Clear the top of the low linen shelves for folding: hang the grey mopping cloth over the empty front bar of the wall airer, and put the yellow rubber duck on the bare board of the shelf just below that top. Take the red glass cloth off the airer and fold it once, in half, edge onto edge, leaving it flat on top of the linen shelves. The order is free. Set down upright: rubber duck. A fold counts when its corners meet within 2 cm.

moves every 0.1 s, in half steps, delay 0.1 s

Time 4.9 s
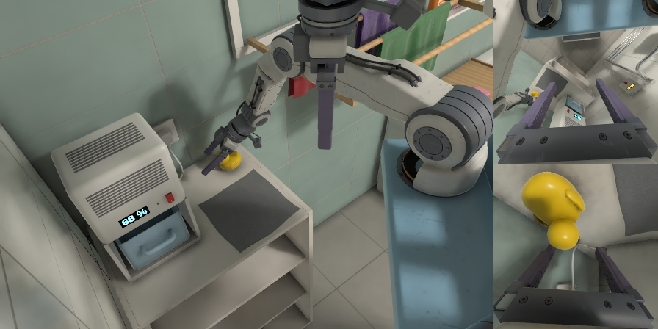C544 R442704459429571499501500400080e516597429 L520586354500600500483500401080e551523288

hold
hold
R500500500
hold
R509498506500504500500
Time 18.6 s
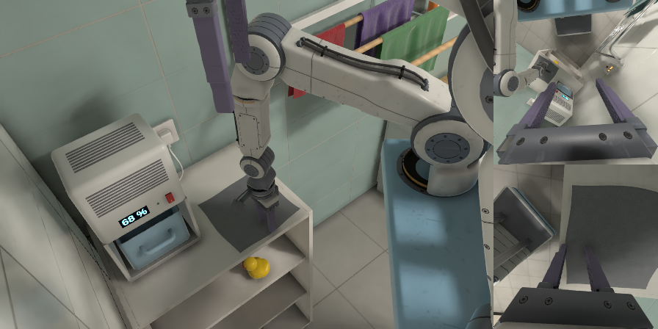C544 R489715404500600500438500579035e499579399 L493553335500600500483500401080e540525292

hold
hold
R501506501500500500493
hold
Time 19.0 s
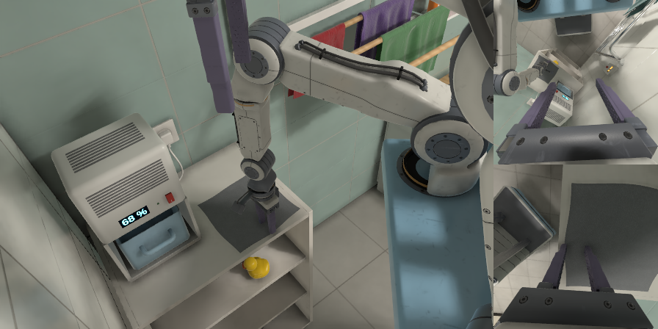C544 R489716404500600500438500579035e499580400 L493553335500600500483500401080e540525292

R501506501500500500493
hold
R500506500500500500493
hold
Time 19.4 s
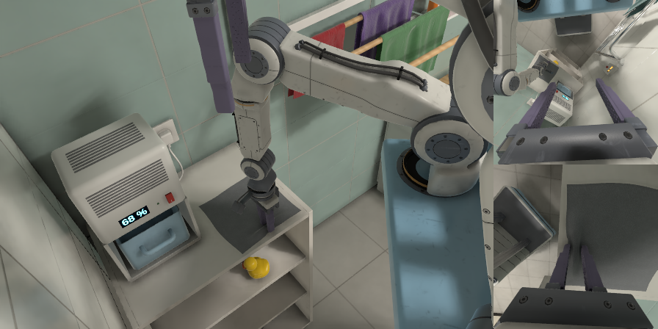C544 R489716404500600500438500579022e499580400 L493553335500600500483500401080e540525292

R501506499500500500494
hold
R501506499500500500497
hold
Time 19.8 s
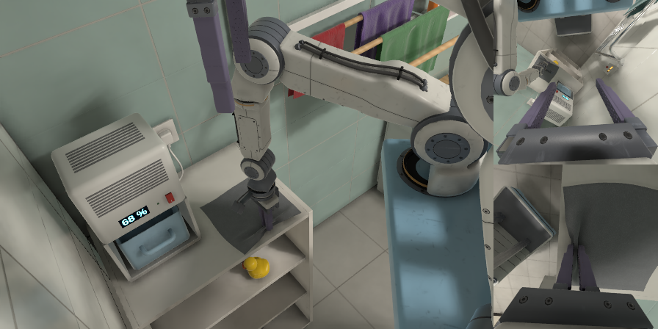C544 R489716404500600500438500579009e499580400 L493553335500600500483500401080e540525292

R501502501
R500476508
R502444516500500500497
R503410523
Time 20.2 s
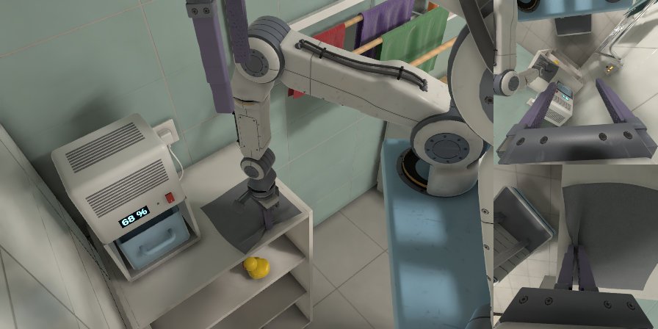C544 R489715405500600500438500579006e499579400 L493553335500600500483500401080e540525292

R506390525500502500500
R513380518499502496500
R520374508497502494500
R530370493496502490504
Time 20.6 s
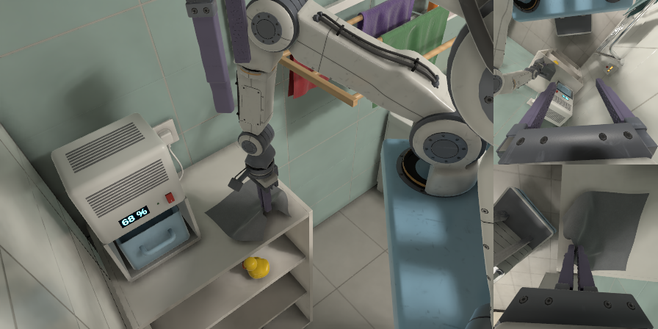C544 R490698408501600499439501579006e506565400 L493553335500600500483500401080e540525292

R537368480494502489500
R542368471494500486500
R545368466493500487500
R548368463494500489500
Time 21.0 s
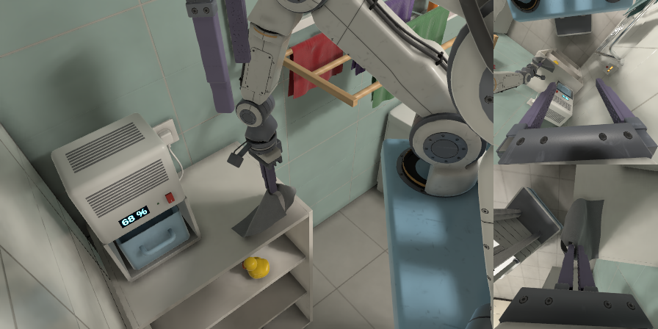C544 R496676405506600497440506579006e518548395 L493553335500600500483500401080e540525292

R549368464496500490500
R551368466496502493500
R555370470496502493500
R562372477494504494500
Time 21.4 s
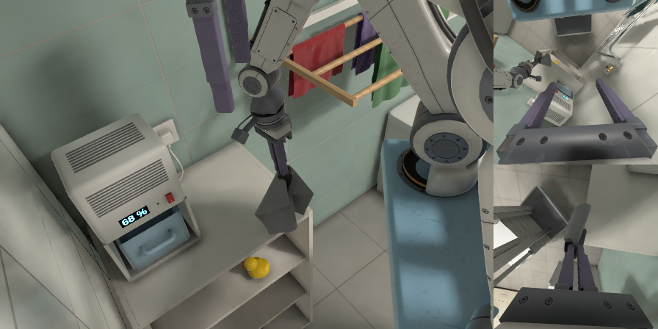C544 R504655400511599494440511580006e533533386 L493553335500600500483500401080e540525292

R572376484494506494500
R582382494490506493500
R592388501489504492500
R598394506486502492500
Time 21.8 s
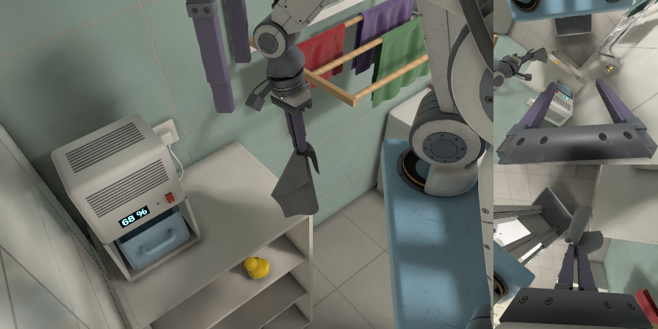C544 R515635397513599490443515581006e553524378 L493553335500600500483500401080e540525292

R602398511483502492500
R603400515483500492500
R605402519482500493500
R608408527486500494500
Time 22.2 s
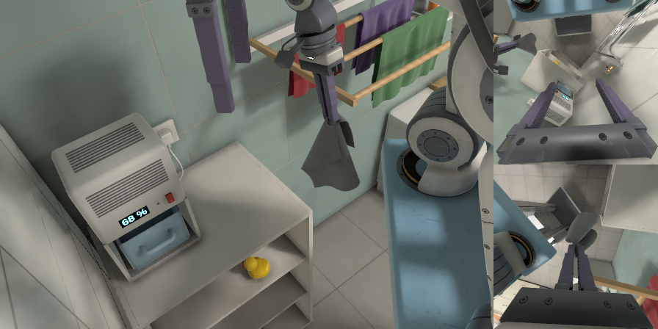C544 R531618399517597482444525579006e569522370 L493553335500600500483500401080e540525292

R613418536489502497500
R615436549494502503500
R618454560499502507500
R618472571504500510500
